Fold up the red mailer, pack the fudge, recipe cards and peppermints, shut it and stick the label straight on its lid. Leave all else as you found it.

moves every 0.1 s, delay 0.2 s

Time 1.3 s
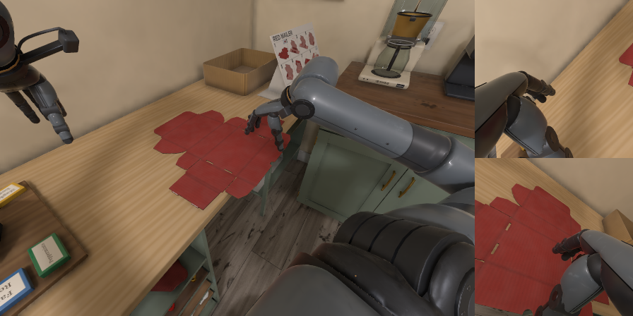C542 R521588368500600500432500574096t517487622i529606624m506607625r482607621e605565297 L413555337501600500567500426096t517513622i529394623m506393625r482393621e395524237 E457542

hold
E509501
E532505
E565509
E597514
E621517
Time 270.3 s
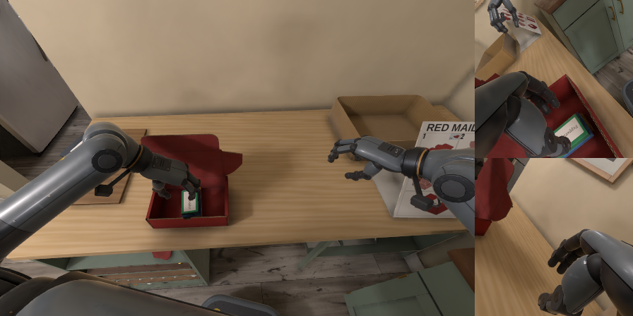C550 R569605330476593528441463572041t517518623i526576624m506576624r487540567e619586217 L462620319500600500400500494046t517484624i526421625m506422625r487460567e383586251 E512550

B489500460
R501500498 L501499499 B486501453
R501499498 B484501446
B482501440
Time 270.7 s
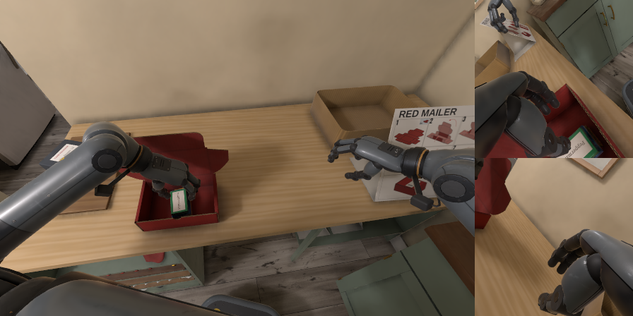C550 R569605330476593528441463572041t517518623i526576624m506576624r487540567e619586215 L461620319500600500400500494046t517484624i526421625m506422625r487460567e383586252 E512550

L500500500 B481501434
B479501428
L501500500 B478502425
R500500499 L501500499500501500500 B477502423
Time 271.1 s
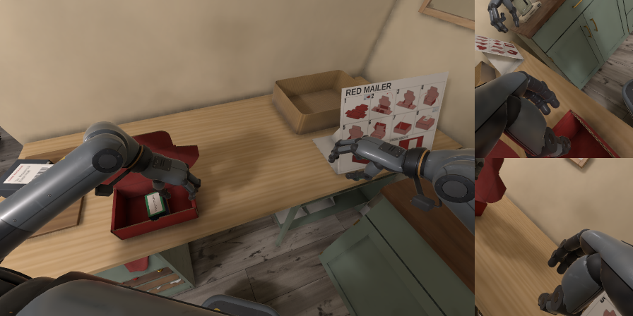C550 R569605330476593528441463572041t517518623i526576624m506576624r487540567e619586215 L462620319500600500400500494046t517484624i526421625m506422625r487460567e383586252 E512550

B477502422
B478502424
B478502425
B479502428
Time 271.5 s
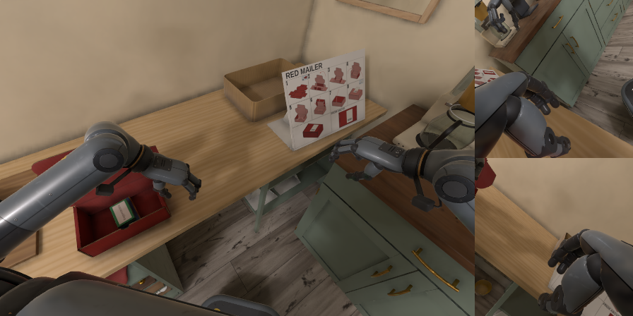C549 R569605330476593529441462572041t517518623i526576624m506576624r487540567e619586216 L462620319500600500400500494046t517484624i526421625m506422625r487460567e383586253 E512550

B480502432
B482501438
L499500500 B484501444
B486501451
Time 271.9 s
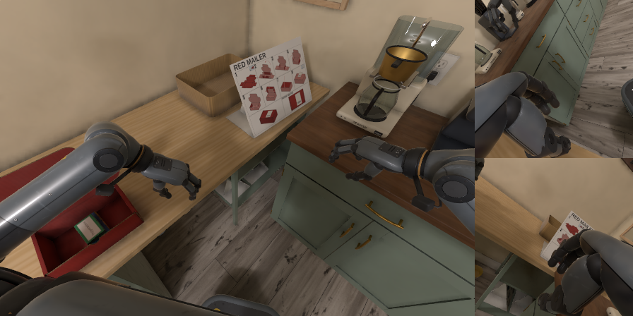C549 R569605330475593529441462571041t517518623i526576624m506576624r487540567e619586219 L462620319500600500400500494046t517484624i526421625m506422625r487460567e382586252 E512550

L499500501 B488501458
B491501467
R499500501 L499500500500499500500 B493501477
B496501487
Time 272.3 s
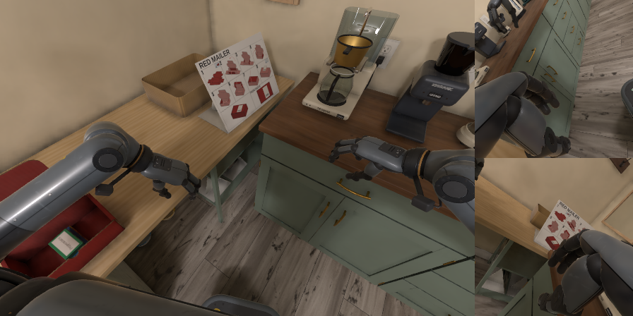C549 R569605330476593529441462572041t517518623i526576624m506576624r487540567e619586217 L462620319500600500400500494046t517484624i526421625m506422625r487460567e382586252 E512550

B499501497
B501501505
B501501513
R500500501 B500501522
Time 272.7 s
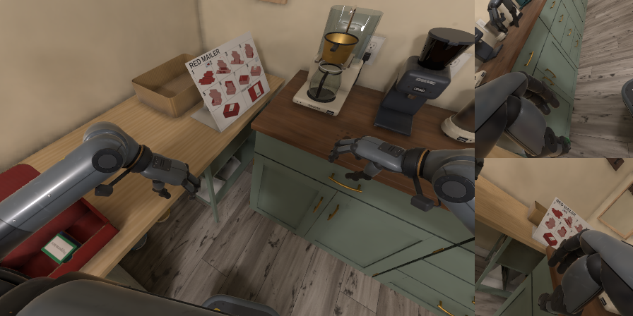C549 R569605330476593529441462572041t517518623i526576624m506576624r487540567e619586216 L462620319500600500400500494046t517484624i526421625m506422625r487460567e383586252 E512550

R499500500 L499500499 B500501531
B500501539
L499500500 B500501546
R499500501 B500501552
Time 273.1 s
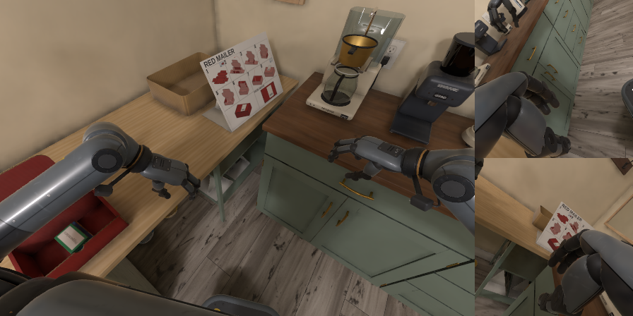C549 R569605330476593529441462571041t517518623i526576624m506576624r487540567e619586216 L461620319500600500400500494046t517484624i526421625m506422625r487460567e382586252 E512550

L499500500 B500501558
B499501563
B499501568
R499499500 B499501573
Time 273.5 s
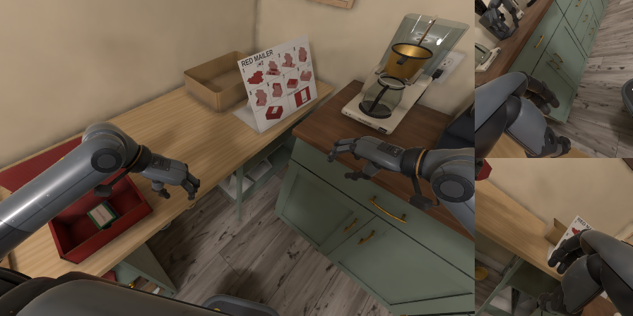C549 R569605330476593528441462572041t517518623i526576624m506576624r487540567e619586213 L461620319500600500400500494046t517484624i526421625m506422625r487460567e383586255 E512550

B500501577
B500501579
B499501581
B499501581
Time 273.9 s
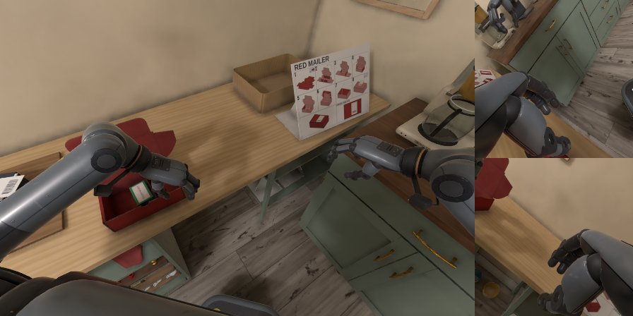C550 R569605330476593528441463572041t517518623i526576624m506576624r487540567e619586212 L461620319500600500400500494046t517484624i526421625m506422625r487460567e384586255 E512550

B499501582
B499501581
B499501579
B499501576
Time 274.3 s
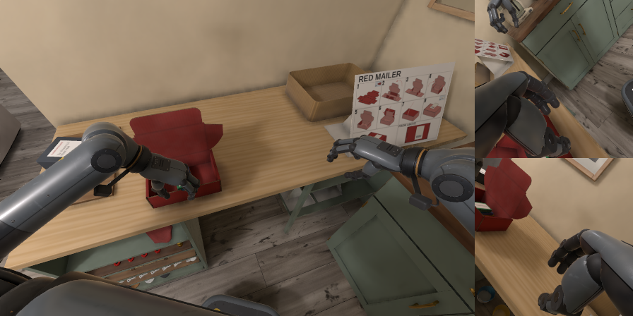C549 R569605331476593528441462572041t517518623i526576624m506576624r487540567e619586212 L461620319500600500400500494046t517484624i526421625m506422625r487460567e384586255 E512550

B499501573
B499501569
B499501563
B498501557
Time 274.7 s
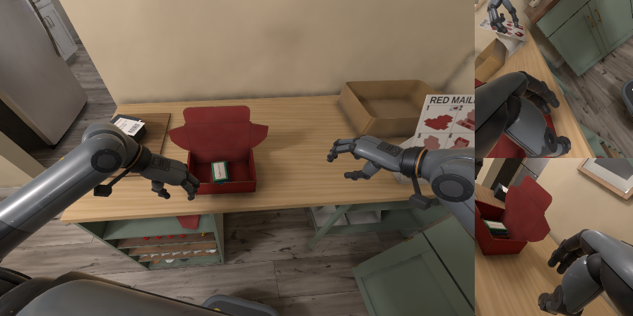C549 R569605331476593528441463572041t517518623i526576624m506576624r487540567e619586216 L461620319500600500400500494046t517484624i526421625m506422625r487460567e383586252 E512550

B498502551
R501500499 B499502546
B499502539
B499502529
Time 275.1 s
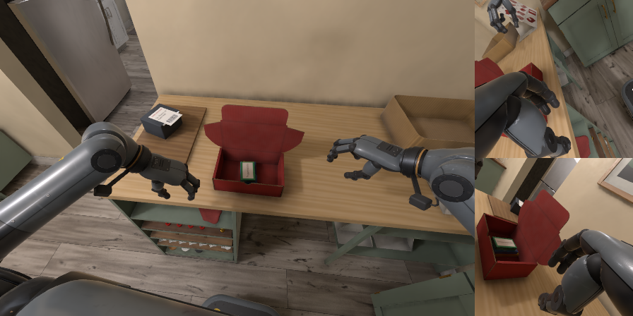C549 R569605331476593529441462572041t517518623i526576624m506576624r487540567e619586216 L461620319500600500400500494046t517484624i526421625m506422625r487460567e383586252 E512550

L501500500 B499502521
R501500499 B499502514
R502500499 L501499500
hold
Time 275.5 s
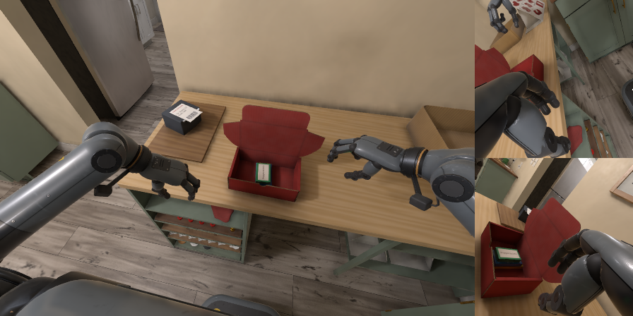C549 R569605330476593529441463572041t517518623i526576624m506576624r487540567e619586216 L461620319500600500400500494046t517485624i526421625m506422625r487460567e383586252 E512550

L501500500
R500500500
L500500500
hold
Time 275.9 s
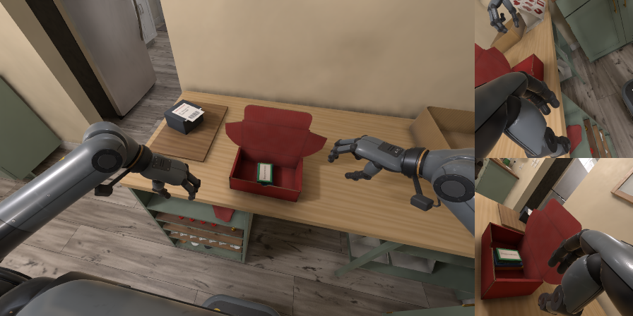C549 R569605330476593529441462572041t517518623i526576624m506576624r487540567e619586216 L461620319500600500400500494046t517484624i526421625m506422625r487460567e383586252 E512550

hold
R498504502497495496500t500504500i500496500m500496500 L510492517501496496500t500495500i500505500m500505500 B500500500
R495508504493490492500 L521483534502492492500
R495509506492488490500 L524480541501491491500t500495500i500505500m500505500
R495510506492488490500t500506500m500498500 L524481541501491491500t500496500i500505500m500505500
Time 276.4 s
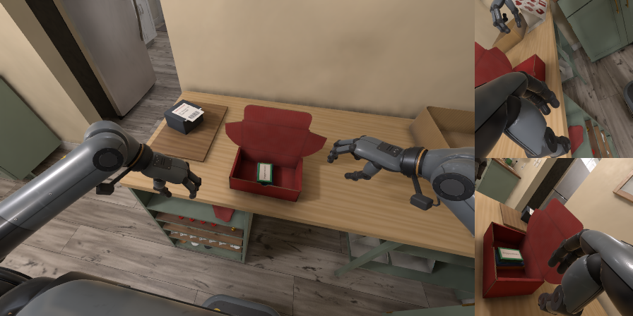C549 R568607331480595522434470569036t517520623i526573624m506573624r487540567e620584222 L466616327505600502401505488040t517482624i526425625m506425625r487460567e385588259 E512550

R495509504492488491500t500500501 L525481538502491491500t500496500i500504500
R494508503493488491500t500504500i500498500m500497500 L525480534503490492500t500493499i500504499m500503499r500500499
R492509504493488491500t500498500i500499500m500501500 L526480528503488493500t500499500i500502500m500501500r500500501
R488512505494487492500m500501500 L528482522502487494500t500495499i500503499m500503499r500500499
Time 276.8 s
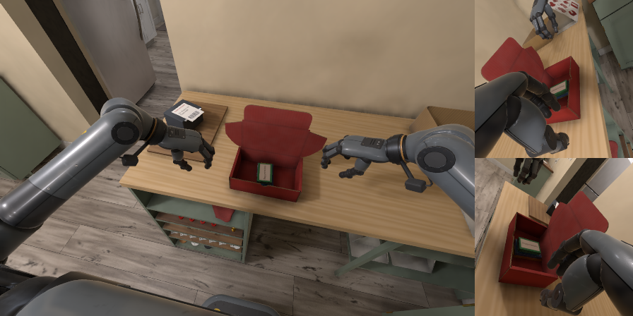C549 R567611332490599509420486559032t517523624i526572624m506571624r487540567e621581234 L476609341516599504404516476031t517478624i526429625m506430625r487460567e391591272 E512550

R481516505496486494500 L530483514501486496500t501490498i500506499m500506499r500500497
R475520505498485497500 L532483506501484498500t500501500i500499500m500500501r500499500
R470523505500484499500 L534483500502483498500i500498501m500498501r500500501
R470523505500484500500 L534483497501482499500
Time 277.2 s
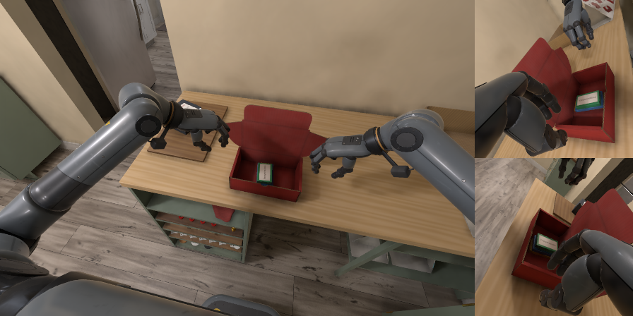C549 R559618334500600500408500539033t517522623i526571624m506572624r487540567e618583247 L491601350520597510414523455019t517469622i525434624m506434624r487460565e397593281 E512550

R481514503500490500500 L534483497500482499500e528510523
R494504501 L533483498501482499500e533509525
L532483500501483500500
L530482503500483500500
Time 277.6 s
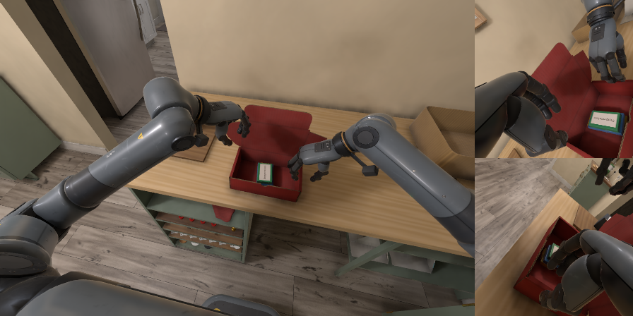C550 R551625336500600500403500524033t517522623i526571624m506572624r487540567e613586254 L506593349518597516429524433028t517476623i526431625m506431625r487460567e409597291 E512550

R500500500 L527482508500482500500
L524483512500482500500
L522483515499483500500
L520482517499483501500
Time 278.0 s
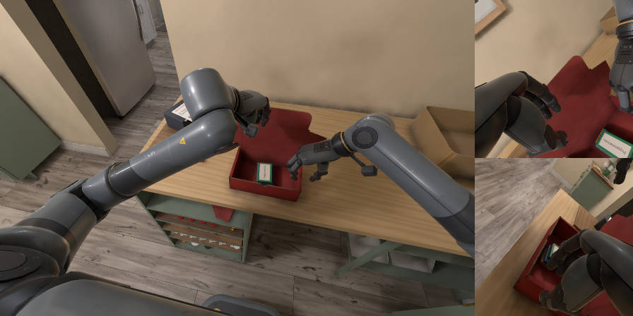C549 R550625336500600500403500524033t517522623i526571624m506572624r487540567e613586254 L517586353512597520450523417029t517476623i526431625m506431625r487460567e426595304 E512550

L519482517499484501500
L518484518499485500500
L513494519500490500500
L508503519500495500500
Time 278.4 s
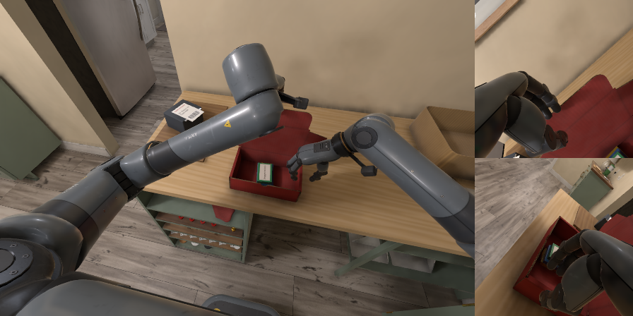C549 R550625336500600500403500524033t517522623i526571624m506572624r487540567e613586254 L526578360506598520472521406029t517476623i526431625m506431625r487460567e442587313 E512550

L503504512
hold
hold
hold
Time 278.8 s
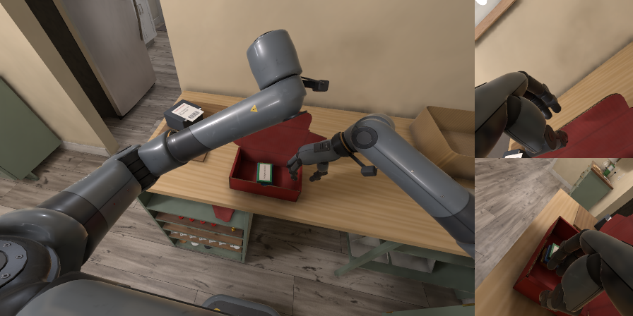C549 R551625336500600500403500524033t517522623i526571624m506572624r487540567e613586254 L528579366505598520477520405029t517476623i526431625m506431625r487460567e445586314 E512550

R500510499t500502500i500499500m500498500 L500509500502501500500t500497500i500503500m500503500
R500520498500501500500t500503500 L500517500504501499500i500502500m500502500
R499522498t500502500 L500518500504500499500t500493499i500504499m500504499r500500498
R499519499t500504500i500496500m500495500 L500517500t500497500i500505500m500504500r500500501
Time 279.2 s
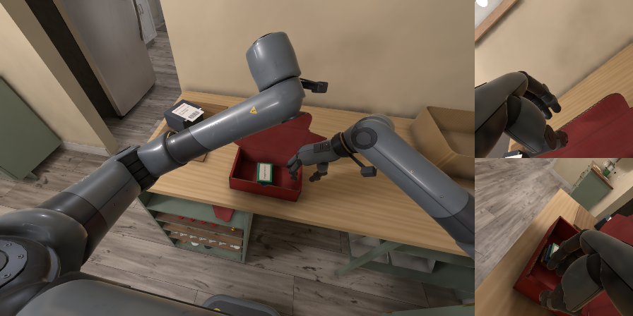C549 R550628336500600500403500524031t517523623i526571624m506571624r487540567e613588253 L528582366505597522476522406026t517475623i525432625m506432625r487460567e443588313 E512550

R500517499t500504500 L500516500501500500500t500497500m500505500r500500501
R500515500m500495500 L500516500i500504500m500504500r500500501e493504496
R500509500t500499500i500501500m500499500 L500509501t500498501i500503500m500504500
Rt500504499i500499500m500498499r500500499 Lt500497500
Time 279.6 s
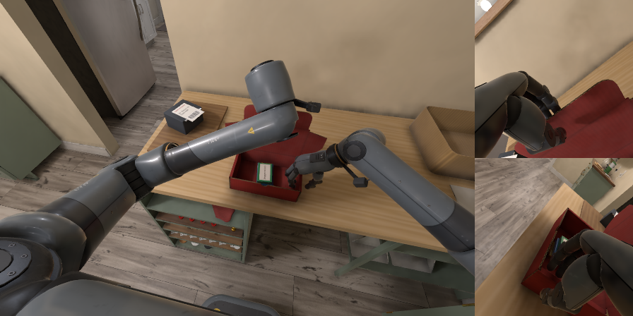C549 R550636335500600500403500525023t517527623i525567624m506566624r487540567e611590252 L528589366506597525476525406017t517470623i525437625m506437625r487460567e441591311 E512550

Rt500501500m500499500r500501500 Lt499500500m500501500
Ri500500501 Lt500495498i500504499m500503499r500500499
Rt500504500i500498500m500497500r500500499 Lt500498500i500502500m500502500r500501500
Rt500503500i500496500m500496500r500500501 Lt500496500i500505500m500505500r500500501
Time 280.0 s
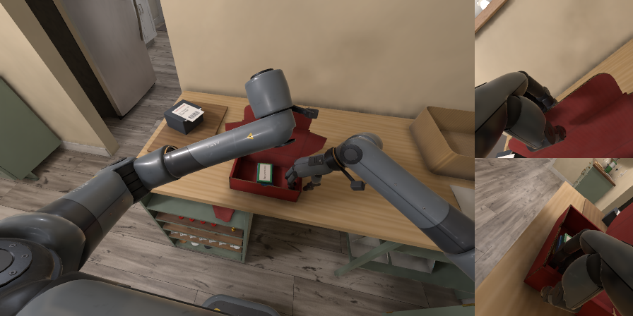C549 R550638335500600500403500525019t517529623i525566624m506564624r487540566e611591251 L528591366506597525476526406013t517469623i525439625m506440625r487460567e440591311 E512550

Rt500503500i499494500m500496500 Lr500500501
Rt500503500m500496500r500500501 Lt500497500i500505500m500505500
Ri500495500m500501500 Lt500497500i500505500m500505500
Rt500503501i499494500m500501500 Lt500497500
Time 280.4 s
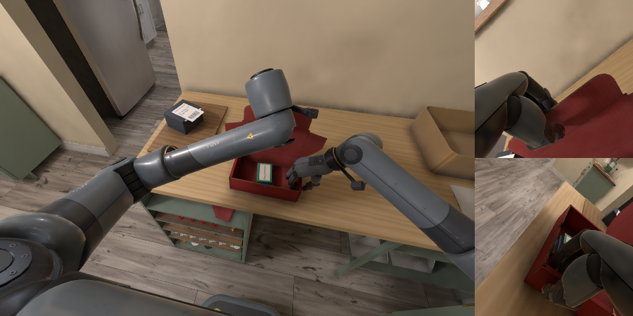C549 R550638335500600500403500525013t517532623i525563625m506561625r487541567e611591251 L528591366506597525476526406004t517465623i524444625m506444625r487460567e440591311 E512550

Rt500503501i499494500 Lt501500500i500501500m500501500
Rt500504500i500499499 Lt501495498i500502498m500502498r500500498
Rt500506500 Lt501490496i500504497m500504497r500500497
Rt500505498i500495498m500498499 Lt501487496i500506498m500505497
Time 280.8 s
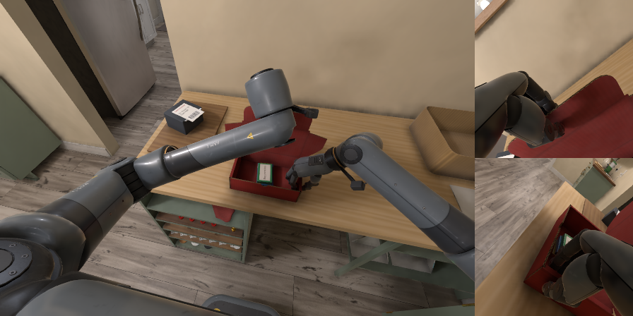C549 R550638335500600500403500525009t517535624i525559626m506562625r487540567e611591251 L528590366506597525476526406001t517464624i524447625m506447625r487460567e440591311 E512550

Rt501508497i499491498m500496498r500500497 Lt501489496r500500497
Rt501512495i499488497m500494497 Lt501490497r500500497
Rr500500497 Lr500500497
Rm500496499r500500497 Lr500500497
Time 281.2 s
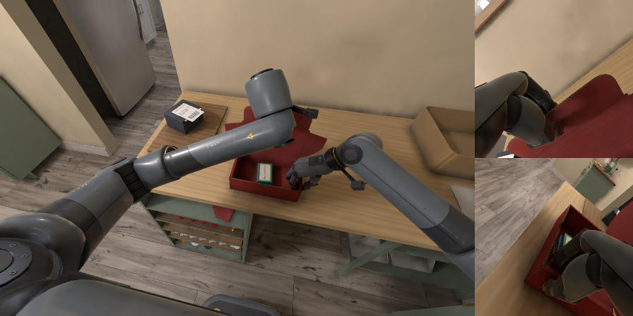C549 R550638335500600500403500525005t517537623i524558625m506560623r487541565e611591251 L528591366506597525476525406000t517462623i524447625m506447624r487460563e440591311 E512550

Rt502513496r500500497
Rr500500497 Lr500500497
Rr500500497
hold
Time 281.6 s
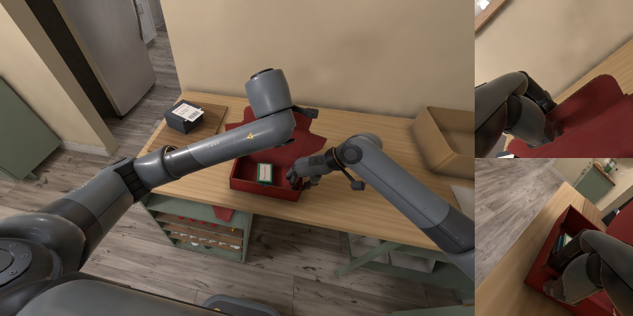C549 R550638335500600500403500525005t516537623i524558625m506559624r487541561e611591251 L528591366506597525476525406000t517462623i524447625m506447624r487460560e440591311 E512550

Rr500501497 Lr500499498
hold
hold
Rr500501499 Lr500498499
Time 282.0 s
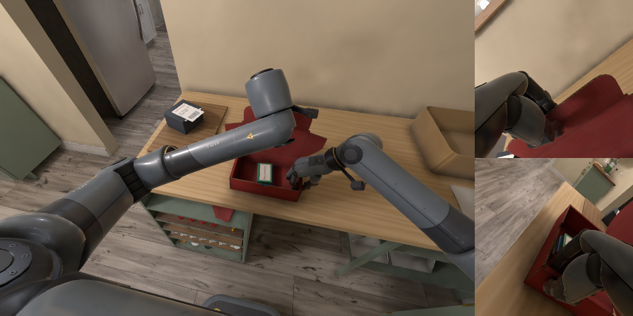C549 R550638335500600500403500525005t516537623i524558625m506559624r487541558e611591251 L528591366506597525476525406000t517462623i524447625m506447624r487459557e440591311 E512550

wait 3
L499501497508500498500
L498502494516500496500
L497502492519500496500
L498503493519500496500
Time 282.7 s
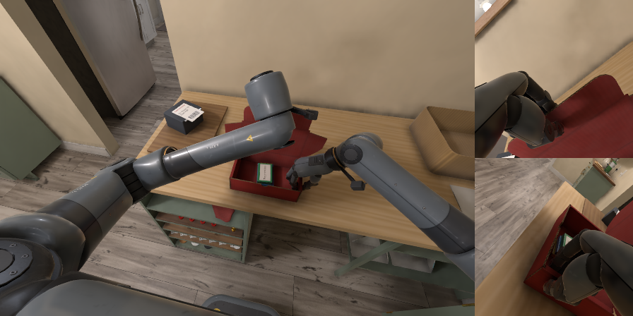C549 R550638335500600500403500525005t516537623i524558625m506559624r487542557e611591251 L528591365509593536477537410000t517462623i524447625m506447624r486457556e437593309 E512550

L498504494518500495500
L498505494518500495500
L498506494519500496500e484506490
L499507495519500496500e486504491
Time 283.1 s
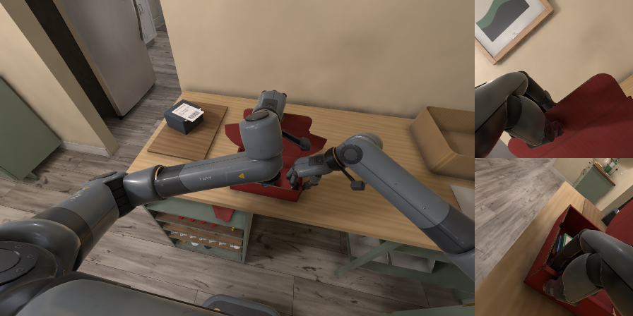C549 R550638335500600500403500525005t516537624i524558625m506559624r487542557e611591251 L528591363515578560481562424000t517462623i524446625m506447624r486457556e430598303 E512550

L499508496519501496500e488505491
L499509497519501495500i499508497e490505491
L499510498519500495500e493503493
L499511499519500496500e496502496
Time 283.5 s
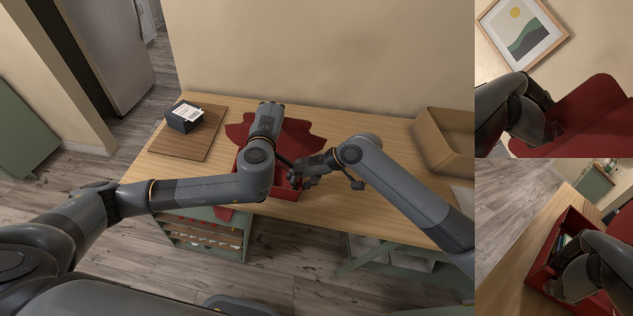C549 R550638335500600500403500525005t516537624i524558625m506559624r487542557e611591252 L527592362520560577485580442000t517462623i524445625m506447624r486457556e425600300 E512550

L500513501519500496500e499501499
L501514503519500496500
L501514504518501496500
L501515505517501496500
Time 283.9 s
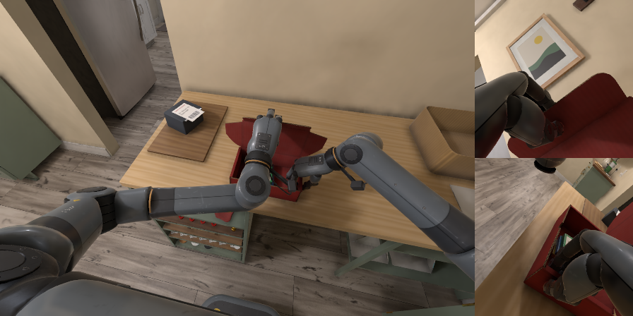C549 R551638335500600500403500525005t516537624i524558625m506559624r487542557e611591252 L527595361523530592493595471000t517461622i524446625m506446625r486457556e425600299 E512550

L502515507514500497500
Rt503513496m500497499r500501499 L503515509510500498500t502493497i499509496m500508496
L502514509508500498500
L502513508506500499500
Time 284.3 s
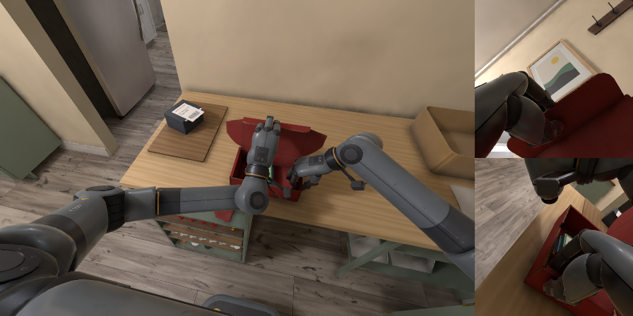C549 R551638335500600500403500525005t516537624i524558625m506559624r486543557e611591252 L528599363525508597498600492000t517460622i524445625m506445625r486457556e429601300 E512550

L501511505504500500500
L501508502
L500501498495500501500m500506498
L499494494488500503500
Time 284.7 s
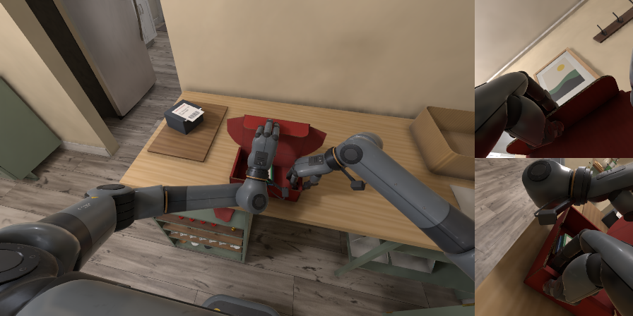C549 R550638335500600500403500525005t517537624i524558625m506559624r486543556e611591252 L528602365525500597500600500000t517462622i524446624m506447624r486457556e432601301 E512550

L498491491485500504500
L498490491485500504500i499506498
L498490492485500503500e489499496
L498491492486500503500
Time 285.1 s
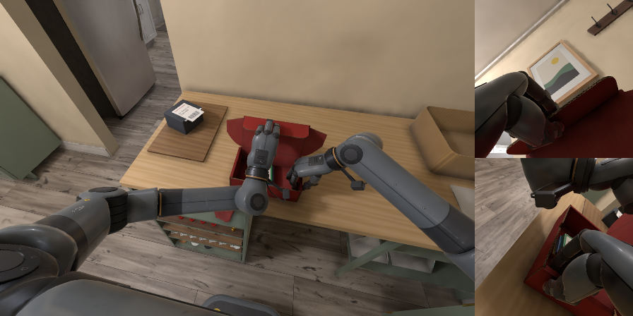C549 R550638335500600500403500525005t517537624i524558625m506559624r486543556e611591252 L527599361524521595495598480000t517462622i524447624m506447624r486457556e426602298 E512550

L499494495491500502500
L500498498497500501500
hold
hold
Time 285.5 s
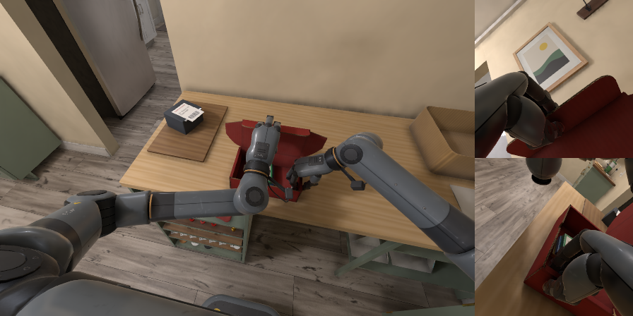C549 R550638335500600500403500525005t517537624i524558625m506559624r486543556e611591251 L527596359524534591491594467000t517462622i524447624m506447624r486457556e424601297 E512550

hold
hold
R500500501
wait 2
Rt502510497i499493498m500498499 L500499501497500501500t501493498i500505498m500504498
Rt501503499i500498499m500499500 L500497501495500501500t500498499i500502499m500501499
Rt500499500i500501500m500501500 L500496501495500501500t500501500i500499500m500499500
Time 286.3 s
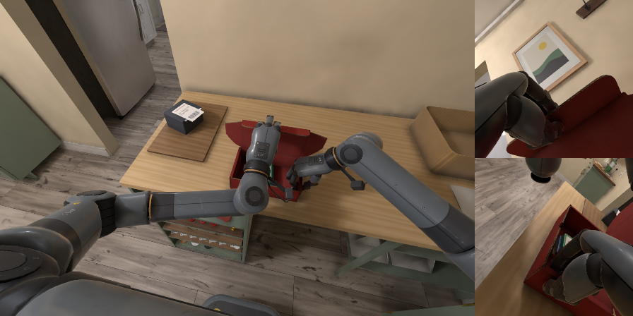C549 R550638335500600500403500525005t517537624i524558625m506559624r486543556e611591252 L527596359523535591491594466000t517462622i524447624m506447624r486457556e424601297 E512550

Rt500499500i500501500m500502500 L500496501495500501500t500501500i500498500
Rt500498500i500502500m500502500 L500495501495500501500t500502500i500498500m500498500
R501498500t500501500i500499500m500500499 L500494499494500502500t500500499i500500499m500499500
R501485500500501500500t500497500i500503500m500503500 L498488491491500502500t500503500i500497500m500497500
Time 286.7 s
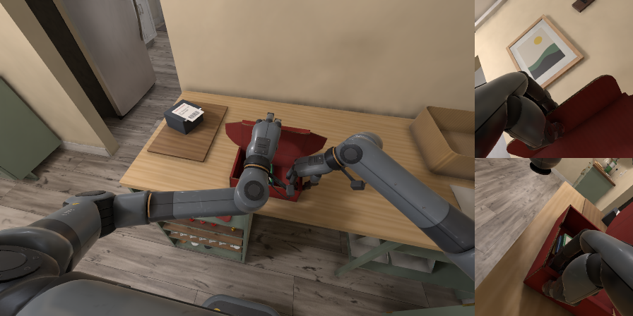C549 R550638335500600500403500525008t517535624i525559625m506561624r486543556e611591252 L526595359523543588489590459001t517464622i524445624m506446624r486457556e423601297 E512550

R502471500500503500500t500491499i501509499m500509500r500498504 L494482483487500503500t500509500i501489500m500488500r500501504
R506468498499505501500t500491500i501511499m500509501r500497506 L489481483485501503500t500511501i501488501m500488500r500503506e494498499
R511472497497508502500t500494500i501506500m500505501r500498507 L485485487485503502500t500508501r500502507e488495499
R518480497495512503500i500501500m500500501r500499506 L479493495485505500500t500503501r500501506e478492494
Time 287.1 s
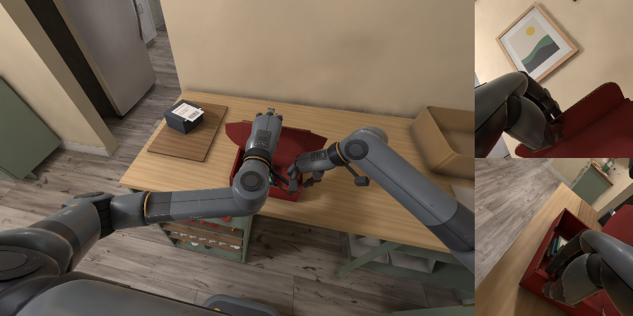C549 R552628335499600500404500529022t517528623i525567625m506568624r487541559e614587251 L524589354522560577485580442018t517471622i525437624m506436624r487458559e422601296 E512550

R524486497493514504500m500498500r500500505 L474500502484507499500i500498500r500500504e468488490
R526488497492515504500 L472501504484508499500r500500503e464483489
R526488497492516504500 L472501503484508498500e464479488
R526488498493516505500 L472502503484508498500
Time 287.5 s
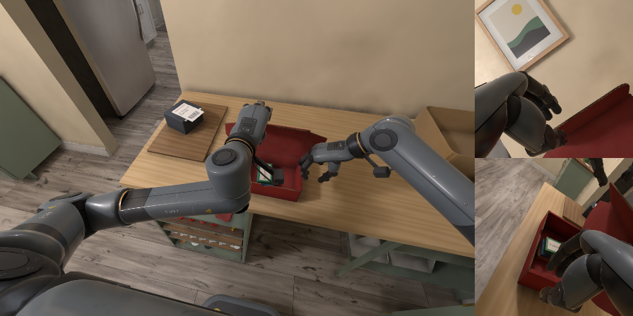C549 R560621334494600492411498546025t517526624i525568625m506568625r487540566e618584246 L515588352528574561479566428025t517474623i525433625m506433624r487460565e409596292 E512550

R524489498493515505500 L472502504484508499500
R521491501493515506500 L473502505484508499500
R517493504494515507500 L473503505484508498500
R512495507495514508500 L475505507484507497500
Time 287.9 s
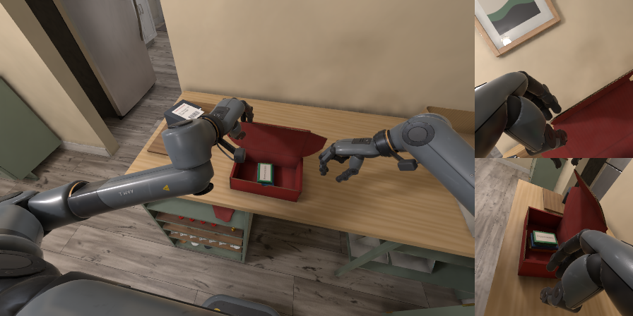C549 R570616333484597484425498566025t517526624i525568625m506567625r487541567e621581240 L503590353536586537470548417025t517474623i525432625m506433624r487460566e394584287 E512550

R508498509495514509500 L477507509485506495500
R506499512496514510500 L480510513486505494500
R504500513497514511500 L483512516486504492500
R504500513497514511500 L486515519486502490500
